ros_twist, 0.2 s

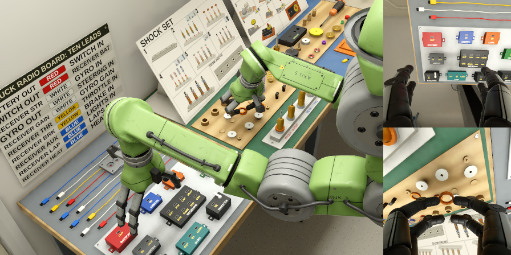R 538 -153 61, 35 -18 -92, 47 88 1, 21, tips 18 -19 131, 18 18 130, -18 13 129, -18 -13 129. L 472 311 151, 0 0 -100, 0 -100 0, 126, tips 18 74 147, 18 -74 147, -18 -74 147, -18 74 147. Base. Camera 3 664 910, 49 -54 -69, -79 -61 -8

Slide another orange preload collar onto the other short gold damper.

right_twist: {linear: {x: -0.170, y: -0.129, z: 0.115}, angular: {x: 0.00, y: 0.00, z: -0.77}}
right_gripper: {position: 0.018}
right_thumb: {thumb_x: 0.000, thumb_y: -0.005, thumb_z: -0.002}
right_index: {index_x: 0.000, index_y: 0.000, index_z: 0.000}
right_middle: {middle_x: 0.000, middle_y: 0.005, middle_z: -0.002}
right_ring: {ring_x: 0.000, ring_y: -0.006, ring_z: -0.002}
left_twist: {linear: {x: 0.000, y: 0.000, z: 0.000}, angular: {x: 0.00, y: 0.00, z: 0.00}}
left_gripper: {position: 0.126}
left_thumb: {thumb_x: 0.000, thumb_y: 0.000, thumb_z: 0.000}
left_index: {index_x: 0.000, index_y: 0.000, index_z: 0.000}
left_middle: {middle_x: 0.000, middle_y: 0.000, middle_z: 0.000}
left_ring: {ring_x: 0.000, ring_y: 0.000, ring_z: 0.000}
cmd_vel: {linear: {x: 0.000, y: 0.000}, angular: {z: 0.00}}
